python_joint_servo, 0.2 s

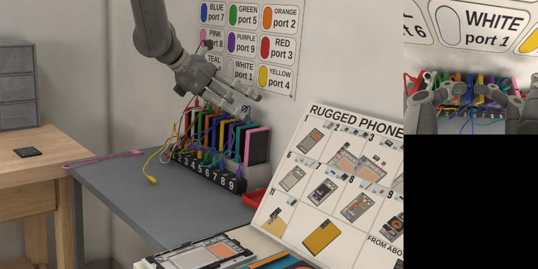R joints 37 54 33 103 49 -39 44, 783 -183 201, 71 -28 -65, -33 -94 6, 13, tips 0 -20 158, 30 124 157, 0 16 160, -30 123 159. Torso joints 914. Base. Camera -263 -810 473, 80 53 -29, 56 -83 4
arm.servo_j([0.644, 0.947, 0.570, 1.804, 0.861, -0.675, 0.767])
arm.gripper.move(0.013)
arm.move_thumb(0.000, -0.020, 0.158)
arm.move_index(0.030, 0.124, 0.157)
arm.move_middle(0.000, 0.016, 0.160)
arm.move_ring(-0.030, 0.123, 0.159)
torso.move(0.914)
base.move(0.000, 0.000, 0.000)

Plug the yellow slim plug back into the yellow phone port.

arm.servo_j([0.625, 0.837, 0.498, 1.829, 0.923, -0.421, 0.546])
arm.gripper.move(0.012)
arm.move_thumb(0.000, -0.019, 0.158)
arm.move_index(0.030, 0.125, 0.157)
arm.move_ring(-0.030, 0.125, 0.157)
